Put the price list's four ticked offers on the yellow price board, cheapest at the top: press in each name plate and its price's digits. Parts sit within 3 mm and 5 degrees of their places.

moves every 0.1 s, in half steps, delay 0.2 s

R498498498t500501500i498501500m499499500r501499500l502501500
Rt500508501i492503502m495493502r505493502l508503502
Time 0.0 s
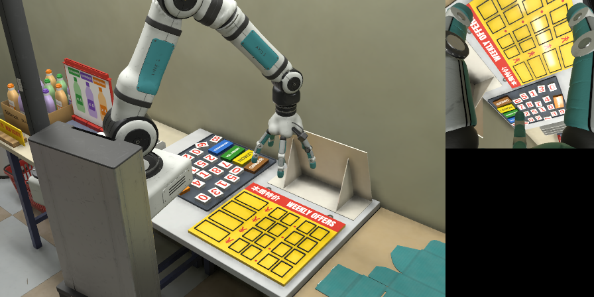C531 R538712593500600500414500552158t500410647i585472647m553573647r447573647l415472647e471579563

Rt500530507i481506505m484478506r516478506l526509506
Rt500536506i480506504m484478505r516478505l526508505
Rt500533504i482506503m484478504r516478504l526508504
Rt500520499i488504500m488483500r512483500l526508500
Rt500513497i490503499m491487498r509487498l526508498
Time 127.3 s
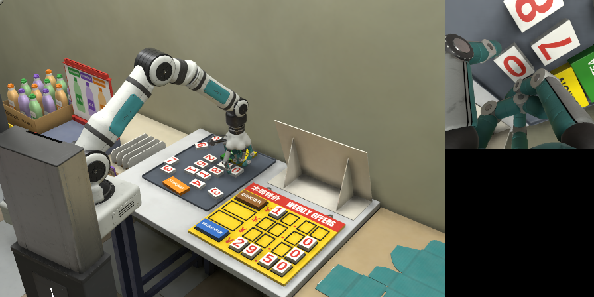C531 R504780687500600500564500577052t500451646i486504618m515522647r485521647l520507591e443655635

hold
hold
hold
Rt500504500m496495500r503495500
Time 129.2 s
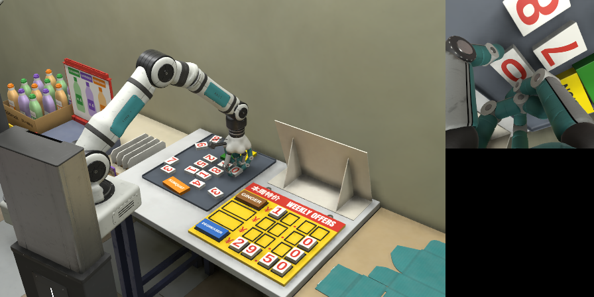C531 R505779686501600500564500577042t500456646i486504618m512517647r488517646l520507591e443653633

R565486411t500501501m499496499r500496500
R570494402t500505500m498496499r501496499
R570498398t500508498m499496498r502496498
R570500398500502500500
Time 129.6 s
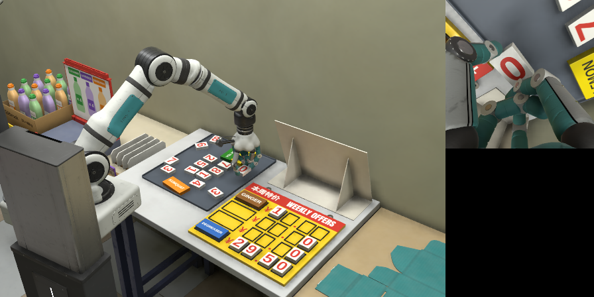C531 R518773668500600500564500577042t500452648i486504618m512516647r487516648l520507591e447651624

R570500400
R572498402t500503497m500501499r501501498
R570498400t500505496r501502498
R570498400t500507496r501502497
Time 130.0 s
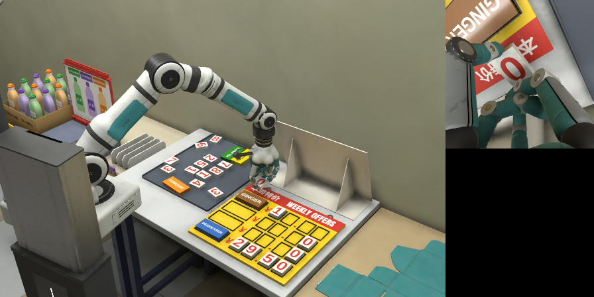C531 R533773647500600500565500576042t500454647i486504618m512517647r488516647l520507591e454654615

R570498400t500508497r501500498
R568500400498502500500t500508499m499496499r500497499
R568500402t500507500m498493498r500493500
R570498402
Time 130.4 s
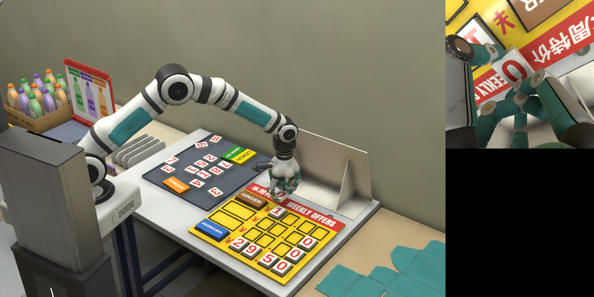C531 R546774628500600500565500576044t500457644i486504618m513519647r488520645l520507591e462660606

R566498405
R561498411t500498501m500497499r501497499
R552500424500502498500t500498502m500496499r501496499
R545502435m500494498r502495498
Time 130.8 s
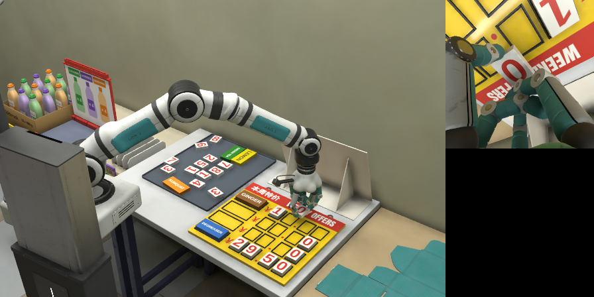C531 R561774607499600500565501576042t500456646i486504618m512518647r487518647l520507591e470670596

R533510452m499494498r502494498
R521516468t500505499
R508512483t500509496m498497499r501497499
hold
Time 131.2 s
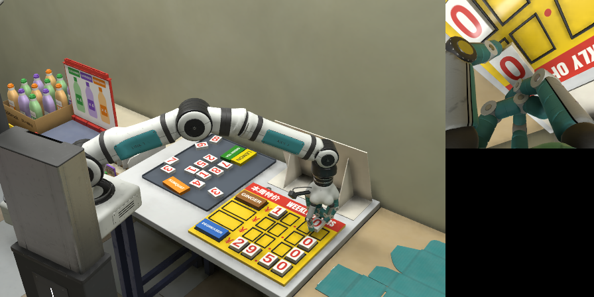C531 R570776595499600500566500575042t500452648i486504618m513515646r489515646l520507591e474680591

hold
Rt500504500m500502500r499502500
Rt500506500
R500502502t500508500m500502499r499502499
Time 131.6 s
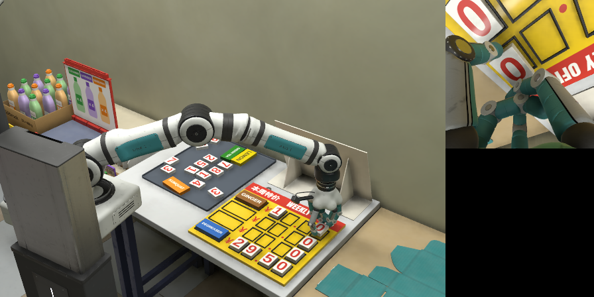C531 R571777593500600500566500575042t500454646i486504618m512516647r488516647l520507591e474681591

R500508504498500500500t500508499m499499498r499500499
R498512502t500507499m499496498r500497498
R496512500t500505498m499493498r500493498
hold
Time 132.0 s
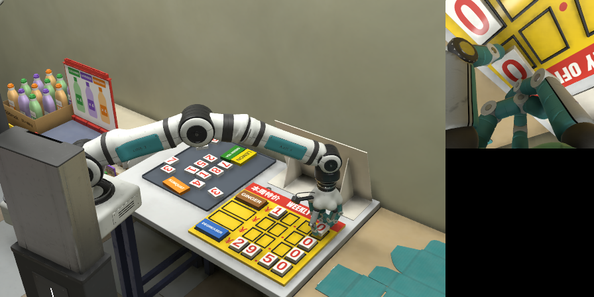C531 R571778594500600499566501575044t500457647i486504618m512520647r487520647l520507591e475683592

R498500498
hold
hold
R498496500
